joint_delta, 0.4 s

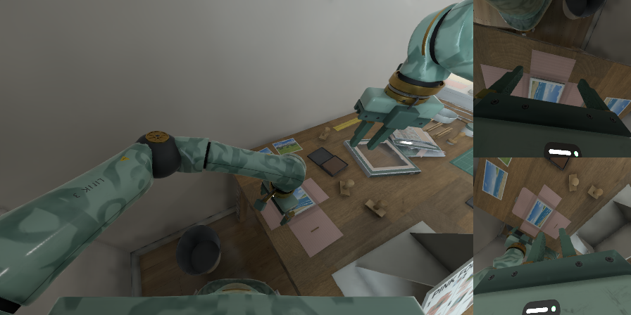R joints 101 63 -75 115 147 -133 -63, 426 -306 320, 0 -1 -100, -26 -97 1, 28. L joints 83 -11 -104 79 104 -91 56, 374 -125 67, 0 0 -100, 90 44 0, 108. Torso joints 306. Base. Head 0 50. Camera 155 0 588, 64 0 -77, 0 -100 0

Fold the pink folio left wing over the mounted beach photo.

R480498441493416594458500 L496499499496498502496500 T502 B500500500
